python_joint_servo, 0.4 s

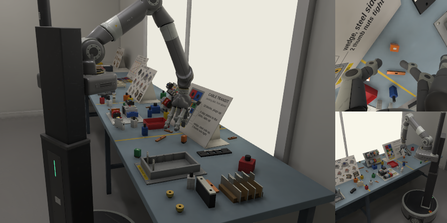R joints 20 48 -20 114 21 29 101, 423 -288 96, -7 -1 -100, -98 -20 7, 47, tips 0 -37 175, 30 124 157, 0 34 178, -30 122 159. Torso joints 921. Base. Camera -770 -1126 608, 75 59 -29, 62 -78 3
arm.servo_j([0.346, 0.837, -0.341, 1.995, 0.369, 0.511, 1.762])
arm.gripper.move(0.047)
arm.move_thumb(0.000, -0.037, 0.175)
arm.move_index(0.030, 0.124, 0.157)
arm.move_middle(0.000, 0.034, 0.178)
arm.move_ring(-0.030, 0.122, 0.159)
torso.move(0.921)
base.move(0.000, 0.000, 0.000)

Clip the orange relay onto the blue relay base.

arm.servo_j([0.412, 0.896, -0.344, 1.931, 0.391, 0.528, 1.788])
arm.gripper.move(0.048)
arm.move_thumb(0.000, -0.037, 0.176)
arm.move_index(0.030, 0.125, 0.157)
arm.move_middle(0.000, 0.035, 0.178)
arm.move_ring(-0.030, 0.126, 0.155)
